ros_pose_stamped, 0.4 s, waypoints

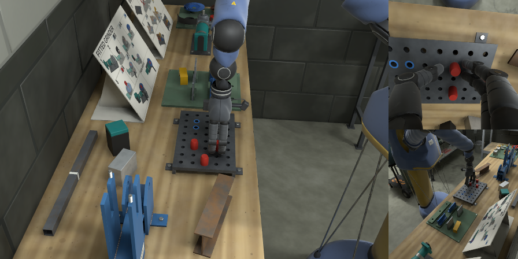R 585 -282 43, 2 4 -100, 33 94 5, 39, tips 0 -33 175, 15 29 178, -15 29 178. Camera 957 666 868, -24 -76 -61, -96 28 3
pose: {position: {x: 0.5853, y: -0.2823, z: 0.0426}, orientation: {x: 0.169, y: 0.985, z: 0.022, w: 0.006}}
gripper: {position: 0.0395}
thumb: {thumb_x: 0.0000, thumb_y: -0.0330, thumb_z: 0.1755}
index: {index_x: 0.0152, index_y: 0.0288, index_z: 0.1779}
middle: {middle_x: -0.0152, middle_y: 0.0292, middle_z: 0.1778}

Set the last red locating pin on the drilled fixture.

pose: {position: {x: 0.5854, y: -0.2832, z: 0.0531}, orientation: {x: 0.169, y: 0.985, z: 0.024, w: 0.005}}
gripper: {position: 0.0425}
thumb: {thumb_x: 0.0000, thumb_y: -0.0365, thumb_z: 0.1779}
index: {index_x: 0.0152, index_y: 0.0289, index_z: 0.1778}
middle: {middle_x: -0.0152, middle_y: 0.0291, middle_z: 0.1778}
